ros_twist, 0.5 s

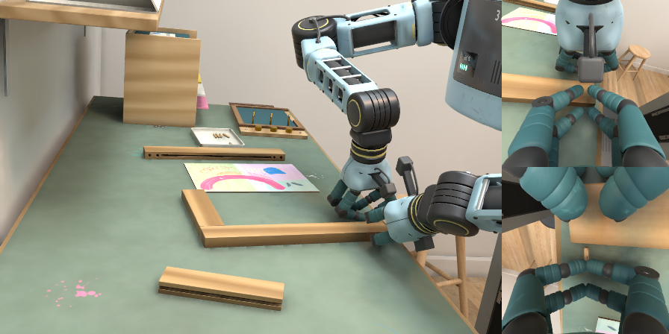R 268 -38 -1, -14 -21 -97, 97 14 -17, 0, tips 19 -5 109, 19 8 109, -19 5 109, -19 -5 109. L 263 64 29, 3 -84 -54, -98 -14 17, 4, tips 19 10 131, 19 -10 131, -19 -10 131, -19 10 131. Base. Camera 645 892 396, -16 -94 -31, -99 14 10

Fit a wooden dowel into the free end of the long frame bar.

right_twist: {linear: {x: -0.003, y: 0.009, z: 0.014}, angular: {x: 0.01, y: -0.01, z: 0.03}}
right_gripper: {position: 0.000}
right_thumb: {thumb_x: 0.000, thumb_y: 0.002, thumb_z: -0.002}
right_index: {index_x: 0.000, index_y: -0.003, index_z: -0.003}
right_middle: {middle_x: 0.000, middle_y: -0.003, middle_z: -0.003}
right_ring: {ring_x: 0.000, ring_y: 0.003, ring_z: -0.003}
left_twist: {linear: {x: 0.000, y: 0.000, z: 0.000}, angular: {x: 0.00, y: 0.00, z: 0.00}}
left_gripper: {position: 0.004}
left_thumb: {thumb_x: 0.000, thumb_y: 0.000, thumb_z: 0.000}
left_index: {index_x: 0.000, index_y: 0.000, index_z: 0.000}
left_middle: {middle_x: 0.000, middle_y: 0.000, middle_z: 0.000}
left_ring: {ring_x: 0.000, ring_y: 0.000, ring_z: 0.000}
cmd_vel: {linear: {x: 0.000, y: 0.000}, angular: {z: 0.000}}
